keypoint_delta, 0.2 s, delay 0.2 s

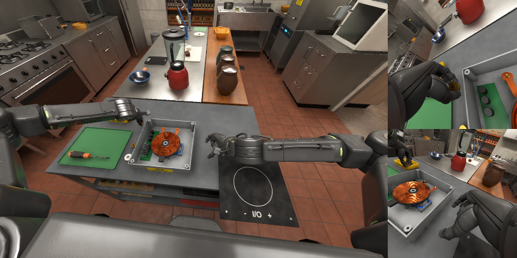R 60 470 270, -43 90 -2, -6 -1 100, 40, tips 12 3 105, 13 75 105, 5 36 62, -8 34 55, -17 33 50. L -278 510 448, 0 100 -1, 32 -1 -95, 16, tips 13 -25 104, 20 -53 105, 4 -55 105, -9 -35 47, -18 -35 43. Base. Head 6 51. Camera 623, 0 78 62, 100 0 0

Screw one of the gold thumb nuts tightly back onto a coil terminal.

R500500500500500504501500495t500501500i500500500m500500499r500500500l500500500 L571500507505501524492500479t502480493i498510497m500510496r500499499l500500500 B500500500
